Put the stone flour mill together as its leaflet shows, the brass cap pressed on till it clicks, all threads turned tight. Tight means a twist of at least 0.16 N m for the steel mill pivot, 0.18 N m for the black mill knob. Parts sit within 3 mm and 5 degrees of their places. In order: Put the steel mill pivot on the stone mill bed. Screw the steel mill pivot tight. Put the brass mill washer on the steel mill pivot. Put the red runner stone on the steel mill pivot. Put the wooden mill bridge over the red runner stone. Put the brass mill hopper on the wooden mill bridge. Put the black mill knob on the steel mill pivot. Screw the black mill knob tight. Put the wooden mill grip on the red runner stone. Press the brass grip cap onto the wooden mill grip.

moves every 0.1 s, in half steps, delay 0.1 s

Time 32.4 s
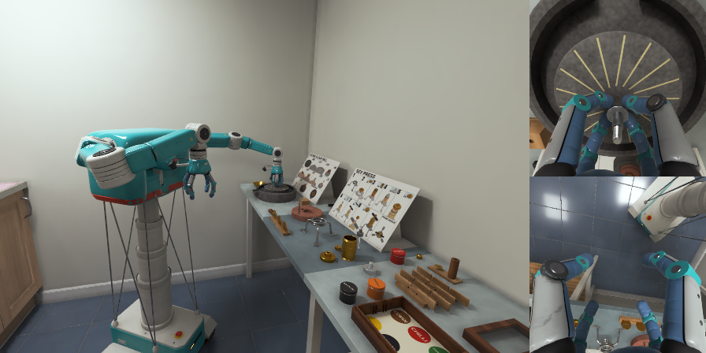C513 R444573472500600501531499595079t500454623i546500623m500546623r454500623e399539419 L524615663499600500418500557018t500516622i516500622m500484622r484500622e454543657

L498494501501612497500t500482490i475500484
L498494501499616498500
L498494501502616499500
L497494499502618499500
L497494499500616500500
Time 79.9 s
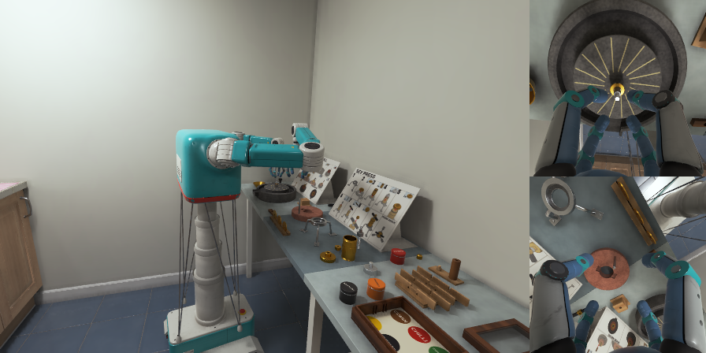C513 R544573558500600501461499592079t500454623i546500623m500546623r454500623e546539487 L524600662501600500592500461036t500525623i525500623m500475623r475500623e457543689

R520540501512574511500e494518470 L512488429485550489500t500520500i520500500m500479500r480500500
R526544502515586514500 L516506407484558484500t500514500r485500500
R534544503514590520500 L523518399484558484500
R539542504514592524500 L527522399485556481500
R543536507511590526500 L534520401485556479500
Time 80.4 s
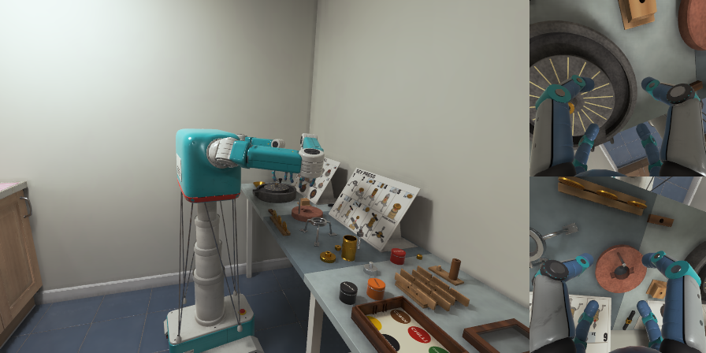C513 R551585559491598517535488593079t500454623i546500623m500546623r454500623e544544480 L529601640509598483561481423079t500546623i546500623m500454623r454500623e461547686

R545532505508590529500e493540490 L539520405487556477500
R546532507507588532500e494538495 L546520408490554475500
R549536508508586536500 L551518412491552472500
R549546508506586540500 L554518412490552471500
R543560507502584542500 L555520414491550470500
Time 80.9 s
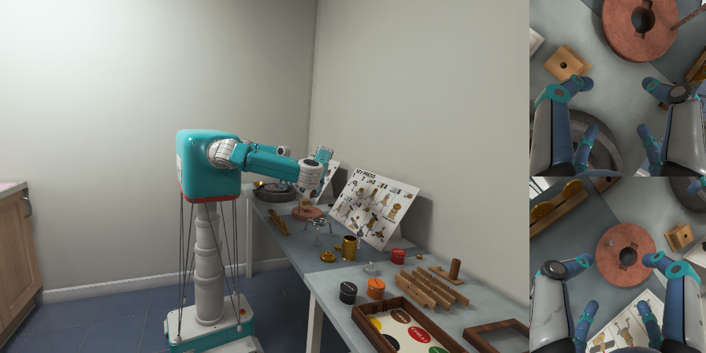C513 R564595562482592535594505534079t500454623i546500623m500546623r454500623e543554478 L542607614518592466509464407080t500546623i546500623m500453623r454500623e472555674

R532574505501574540500 L553524418493548468500
R521580502501562536500 L547528427494544470500
R510566500500544524500 L531530450495530479500
R502544499500524514500 L518524473498518487500
R497520499499510506500 L508514490500508493500
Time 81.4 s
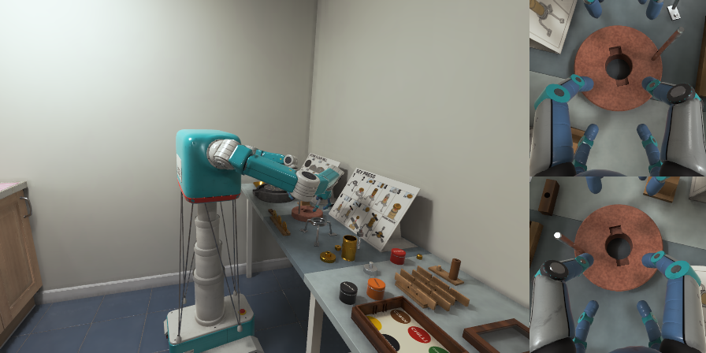C513 R571614563477585547591536480079t500454623i546500623m500546623r454500623e540566480 L555615596523585453466462414080t500546623i546500623m500453623r454500623e480563657

R497504499
L497498499499500498500
hold
hold
hold
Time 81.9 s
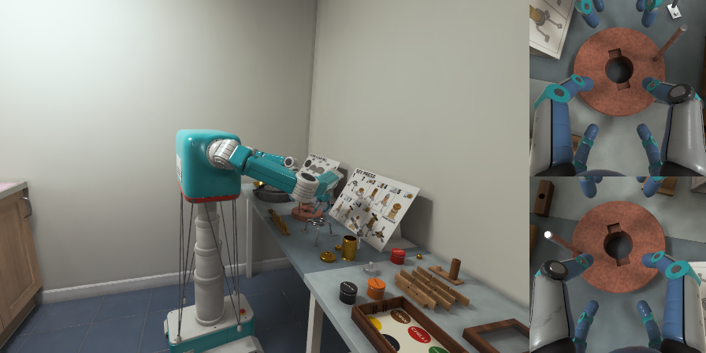C513 R571616563476585547590538477079t500454623i546500623m500546623r454500623e539567480 L555616595524584452463462415080t500546623i546500623m500453623r454500623e480565656

R500508500 L496510498
R499522503 L495524496
R498528501 L495532496
R498528501 L498530497
R497528499 L498528497
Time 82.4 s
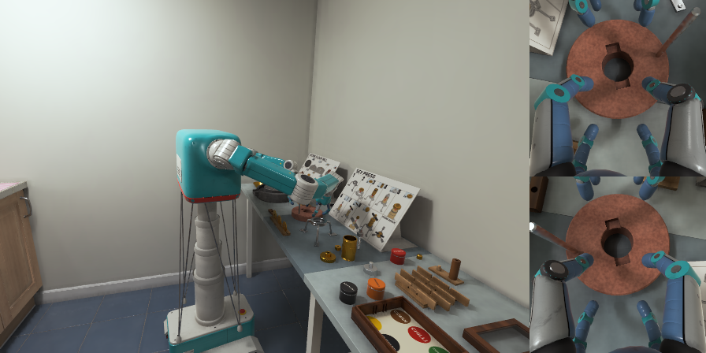C513 R571621563476585547590537477079t500454623i546500623m500546623r454500623e539569481 L555622595524584452463462415080t500546623i546500623m500453623r454500623e479567655

R497528499 L499528498
R498522501 L500524500
R497514502 L501518497
R495506506 L502510492
R492500513 L504500485
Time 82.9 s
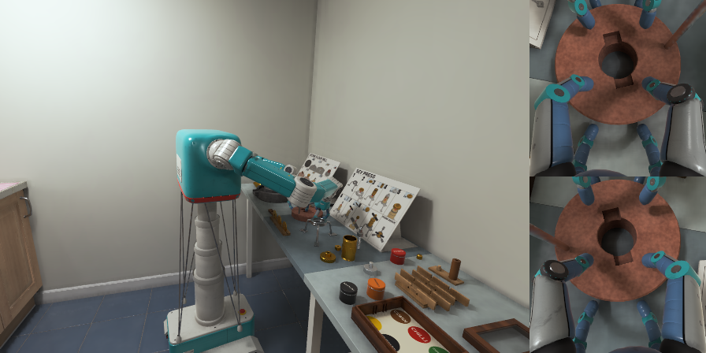C513 R571627564476585547590537477079t500454623i546500623m500546623r454500623e538573483 L555629594524584452463462415080t500546623i546500623m500453623r454500623e479571652

R490498517 L506496481
R490496517 L506496481
R491496516 L506496484
R490496517 L505496482m500502500
hold
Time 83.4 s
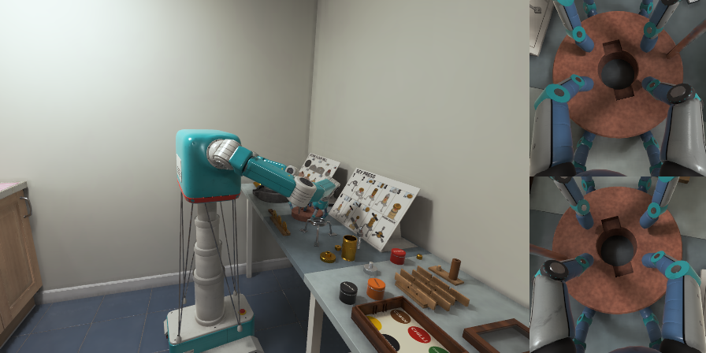C513 R569628567477586546590537477083t500454623i546500623m500550623r450500623e538573485 L557629591524585453464463415083t500546623i546500623m500450623r450500623e481570648

Rm500495500r505500500 Lm500506500r505500501
Rr507500501 Lr507500501
Rm500493501r508500501 Lm500508500r508500501
R494494509m500492501r509500501 L500494490m500509501r509500501
R494484509m500491501r510500501e504492499 L502484489r510500500
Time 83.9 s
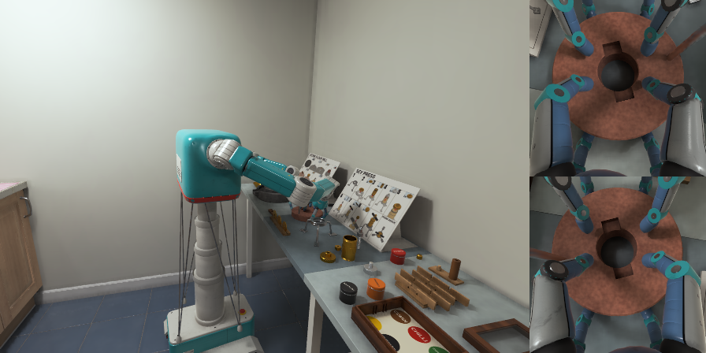C513 R569628568477586546590537477084t500454623i546500623m500551623r448500623e538573485 L557629590524585453464463414084t500546623i546500623m500449623r448500623e481570647

R494472509504500502500r511500500e505486497 L502470489m500510500r511500500
R492452510m500490500r512500500 L500450490m500511500r512500500
R492438510m500488500r514500500 L499436491498502497500m500513500r513500500
R490434517504502499500m500487499r515500499 L498436497498504497500m500514499r515500500
R482444527503504501500m500486499r516500499 L491442508499506498500m500515499r516500500
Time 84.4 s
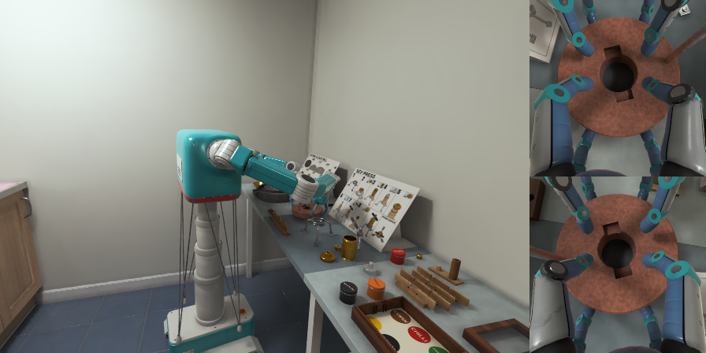C513 R569620568477585546590537476085t500454623i546500623m500552624r448500623e539570484 L557621591524585453463463415085t500547623i546500623m500448623r448500623e482567649

R471450546503506501500m500485499r517500499 L483448529497506499500m500516499r517500499
R463450567502508499500m500485499r518500499 L478448549496508498500m500516499r518500499
R458448577503508498500m500484498r519500498 L472448561498510497500m500517499
R457450578504508499500m500483498r520500498 L469450560498510497500m500518498r519500498
R457454576503508501500m500483498r520500498 L470452559497510499500r520500498
